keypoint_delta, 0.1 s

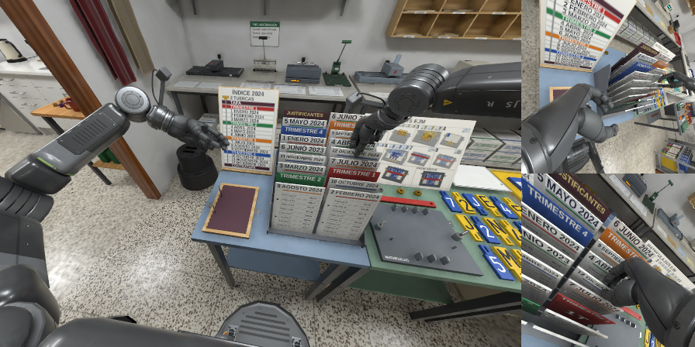R 294 331 422, -1 99 -13, 15 13 98, 0, tips 15 41 124, 24 56 126, 6 55 126, -10 40 64, -21 39 58. L -115 290 402, 80 29 -53, -30 -58 -76, 33, tips 15 -23 124, 24 -70 125, 6 -71 125, -10 -40 66, -21 -39 60. Base. Head 8 45. Camera 599, 0 71 70, 100 0 0

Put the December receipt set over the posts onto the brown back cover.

R499457497501502506501501506t503522491i498491496m499489494r500500497l501500498 L500500500499497496501502503t500500499i500500500m500500500r500500500l500500499 B500500500
